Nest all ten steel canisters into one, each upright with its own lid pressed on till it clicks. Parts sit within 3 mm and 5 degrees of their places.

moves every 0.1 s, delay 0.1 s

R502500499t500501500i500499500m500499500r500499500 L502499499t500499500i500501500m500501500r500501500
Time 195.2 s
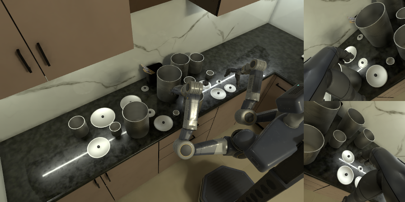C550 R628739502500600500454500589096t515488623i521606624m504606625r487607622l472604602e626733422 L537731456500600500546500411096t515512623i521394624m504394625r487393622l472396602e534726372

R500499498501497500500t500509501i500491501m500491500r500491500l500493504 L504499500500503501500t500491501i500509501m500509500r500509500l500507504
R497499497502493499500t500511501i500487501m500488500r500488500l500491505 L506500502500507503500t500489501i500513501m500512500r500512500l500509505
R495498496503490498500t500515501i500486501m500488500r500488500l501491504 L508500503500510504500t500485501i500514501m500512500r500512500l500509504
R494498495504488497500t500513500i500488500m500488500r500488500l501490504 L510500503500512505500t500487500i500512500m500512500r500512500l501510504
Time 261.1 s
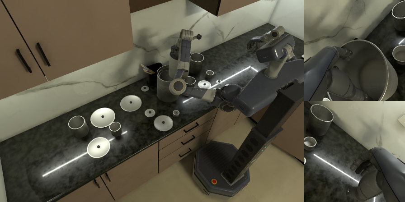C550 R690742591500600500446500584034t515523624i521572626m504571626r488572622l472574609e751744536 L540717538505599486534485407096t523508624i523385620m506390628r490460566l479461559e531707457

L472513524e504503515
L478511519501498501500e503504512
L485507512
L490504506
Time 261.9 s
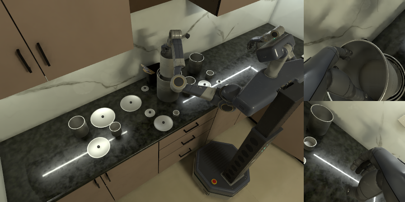C550 R690742591500600500446500584034t515523624i521572626m504571626r488572622l472574609e751744535 L526724550505599487537486408096t523508624i523385620m506390628r490460566l479461559e533708464

hold
hold
L501498498
L502498498
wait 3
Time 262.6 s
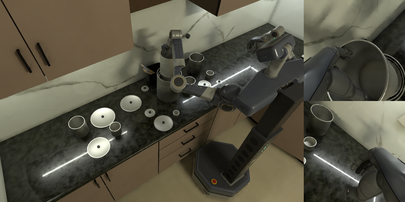C550 R690742591500600500446500584034t515523624i521572626m504571626r488572622l472574609e751744535 L526724550505599487537486408096t523508624i523385620m506390628r490460566l479461559e533708464

L501505501
L502512503
L502519503
L501522501
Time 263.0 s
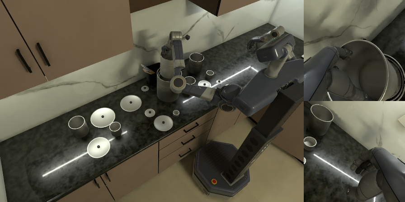C550 R690742591500600500446500584034t515523624i521572626m504571626r488572622l472574609e751744535 L527728551505599487537486408096t523508624i523385620m506390628r490460566l479461559e533710464

L500521499
L500517498e498508495
L501515498
L501515498
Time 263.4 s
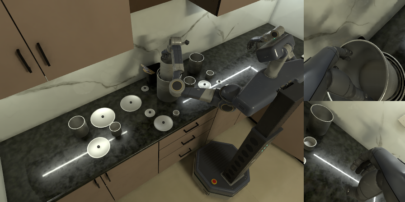C550 R690742591500600500446500584034t515523624i521572626m504571626r488572622l472574609e751744536 L527738551505599487537486408096t523508624i523385620m506390628r490460566l479461559e532715463

L501517499
L500520499
L499526498501500500500
L499532497502499500500
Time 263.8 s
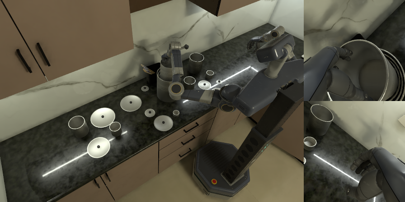C550 R690742591500600500446500584034t515523624i521572626m504571626r488572622l472574609e751744536 L527747552505599487537486408096t523508624i523385620m506390628r490460566l479461559e531721461

L500536498e499521490
L500538498501500500500
L500539498
L501539499
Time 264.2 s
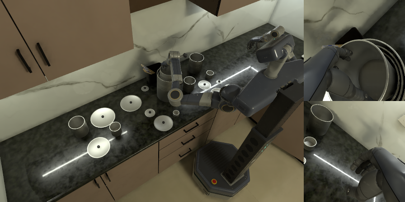C550 R690742591500600500446500584034t515523624i521572626m504571626r488572622l472574609e751744536 L526765551505599489538488408096t523508624i523385620m506390628r490460566l479461559e531730457

L501537499
L501534499e504517496
L500528499e503512496
L500522498e503511498
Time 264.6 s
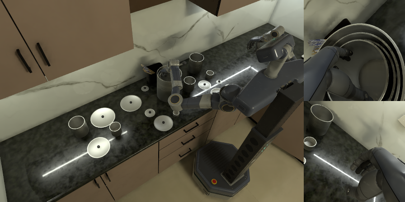C550 R690742591500600500446500584034t515523624i521572626m504571626r488572622l472574609e751744536 L527782551505599489538488408096t523508624i523385620m506390628r490460566l479461559e532740455

L501514498e502508499
L501508499
hold
L501499499
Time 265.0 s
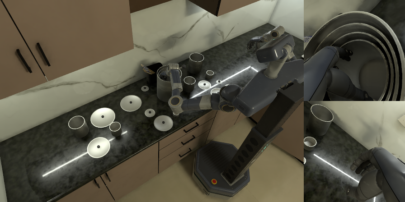C550 R690742591500600500446500584034t515523624i521572626m504571626r488572622l472574609e751744536 L526788551505599489538488408096t523508624i523385620m506390628r490460566l479461559e533744454

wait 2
L502499500t492493500i501517505m500512497
L503499501t492489500i501521505m500515497
L503499501
L502500500i500510500m501509500
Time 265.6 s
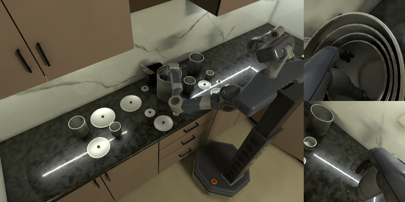C550 R690742591500600500446500584034t515523624i521572626m504571626r488572622l472574609e751744536 L527788552505599489538488408092t517506624i524398626m506399626r490460566l479461559e533744455

L500500499t500495500i500502499m500505500
L499498498t500499499i500505500m500505500
L499490497t500502498i500501500m500500499
L498481497t500492500i500510500m500510499r500499499l500500499
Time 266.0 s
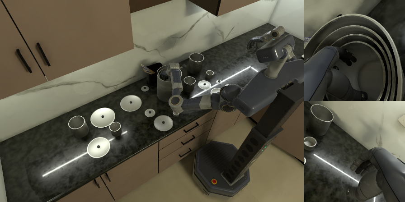C550 R691742591500600500446500584034t515523624i521572626m504571626r488572622l472574609e751744536 L527788552505599489538488408071t515495625i524408625m506409625r490460566l479461559e533744455

L498472497t500499500i500501500m500502500r500499500l500500501
L499465497t500489500i500506500m500506500r500500499l500500499e496482503
L500459498t500504499i500497500m500496500r500500501l500500501e496478506
L500458499m500497500e497477507
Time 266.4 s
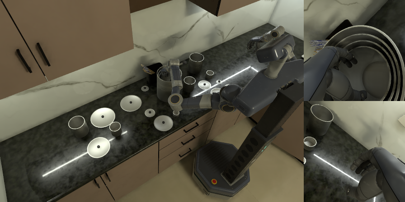C550 R690742591500600500446500584034t515523624i521572626m504571626r488572622l472574609e751744536 L527776551505599489538488408063t515492625i524413625m506414625r490459566l479461559e532738455

L500463499e498480507
L500470499e499484506
L500479499e499487503
L500486499
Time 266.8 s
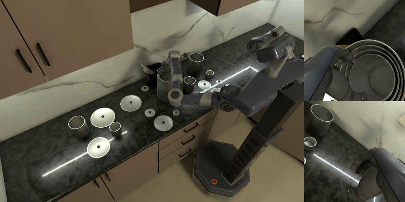C550 R691742591500600500446500584034t515523624i521572626m504571626r488572622l472574609e751744536 L527760551505599489538488408069t515495624i524412625m506411625r490460566l479461560e531730458

hold
L500498499
hold
hold
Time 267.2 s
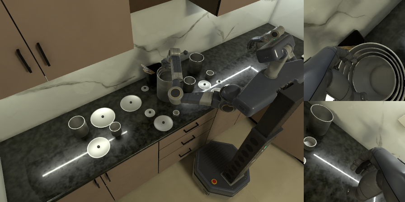C550 R691742591500600500446500584034t515523624i521572626m504571626r488572622l472574609e751744536 L526757551505599489538488408069t515495624i524412625m506411625r490460566l479461560e531727458

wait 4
R490503502t500493500i500506500m500507500r500507500l501507500 L498498488501499500500
R479508507499500500500 L497495476
R468513511 L495492464502498501500
R460515514499500499500 L494491456502497501500
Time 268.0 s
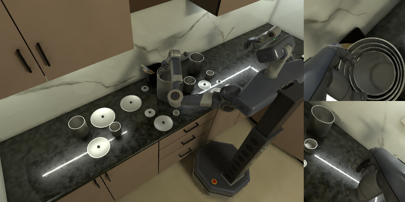C550 R684745593500600499446501584045t515517624i521577626m504577626r487577622l473580609e749744539 L526755545504599490539489409069t515495624i524411625m506411625r490460566l479461560e530728453

R457517515e478496525 L494490451502496501500e498504457
R456517516 L495490450502496500500e501503456
R456518516500500500500 L495490450501497500500e504505457
R456518516499500499500 L495490450501497501500e507506459
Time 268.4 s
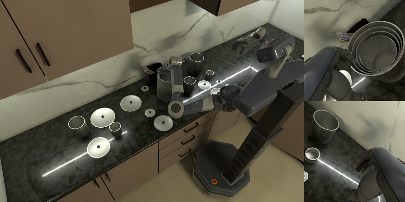C550 R665753600502600498446503584047t515516624i521577626m504578626r487578622l473580609e740743550 L523751524503600494545493411069t515495624i524411625m506411625r490460566l479461560e529730434

R456518517 L495489451502497501500e510507458
R456518517500500500500 L494489451502497501500e513506458
R456518517500500500500 L494489450501497501500
R457518517500500500500 L495490450501496501500
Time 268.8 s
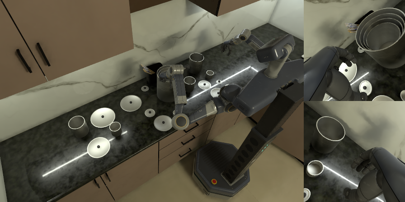C550 R645761608503600496446505584047t515516624i521577626m504578626r487578622l473580609e726742560 L520747502501600497549497413069t515495624i524411625m506411625r490460566l479461560e534733415

R457518517499501500500 L496491454501497500500
R457518517 L496492460501497500500
R456518517500500500500 L497494471501498500500
R456518517500500500500e458495509 L499496482
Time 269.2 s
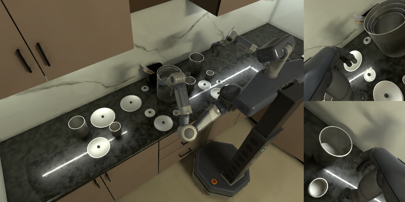C550 R625770616504600494447507584047t515516624i521577626m504578626r487578622l473580609e708742566 L518743483500600500553500416069t515495624i524411625m506411625r490460566l479461560e542737400

R457518518500500500500e456492507 L500497491e502497495
R458517518499500500500 Le500496498
R460516516
R465514514500500500500
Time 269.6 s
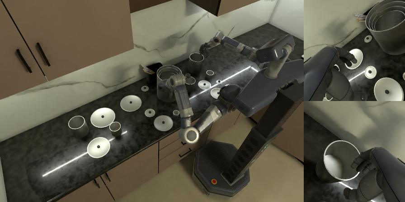C550 R605778623505600492446510584047t515516624i521577626m504578626r487578622l473580609e689739569 L518742480500600500553500415069t515495624i524411625m506411625r490460566l479461560e544738397

R475510510
R485506507
R494502504
hold
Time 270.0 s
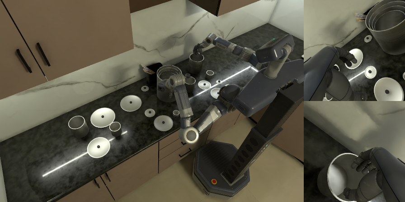C550 R595782628505599492446510584047t515516624i521577626m504578626r487578622l473580609e673737567 L517742480501600500553500415069t515495624i524411625m506411625r490460566l479461560e544738397

hold
hold
hold
hold
R503500500
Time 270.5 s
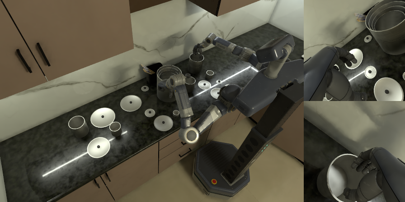C550 R595782628505600492446510584047t515516624i521577626m504578626r487578622l473580609e673737567 L518742480501600500553500415069t515495624i524411625m506411625r490460566l479461560e544738397

L502499500
hold
L502499500
hold
hold
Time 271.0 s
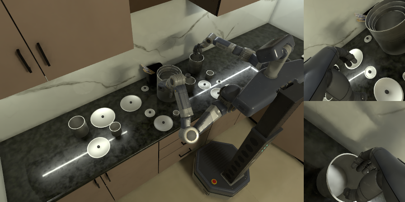C550 R595782628505600492446510584047t515516624i521577626m504578626r487578622l473580609e673737567 L518742480501600500553500415069t515495624i524411625m506411625r490460566l479461560e544738397

R502509499
R502520499
R502527500
R501528500
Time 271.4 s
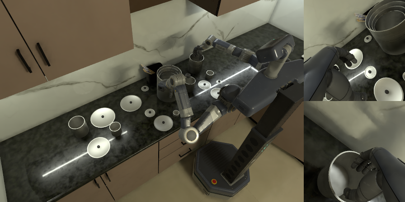C550 R595788628505600492446510584047t515516624i521577626m504578626r487578622l473580609e673739567 L518742480501600500553500415069t515495624i524411625m506411625r490460566l479461560e544738397

R501522499
R502514499
R502506499
hold
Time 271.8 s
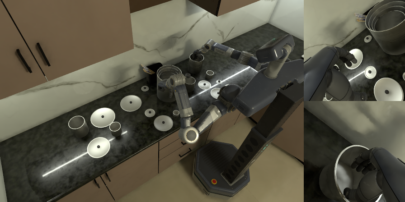C550 R595797628505600492446510584047t515516624i521577626m504578626r487578622l473580609e672743565 L518742480501600500553499415069t515495624i524411625m506411625r490460566l479461560e544738397

hold
Rt500494500m500509500r500509500
Rt501482501m500516501r500516500
Rm500516501r500516500
R501499499t503484500m501517500r499516498
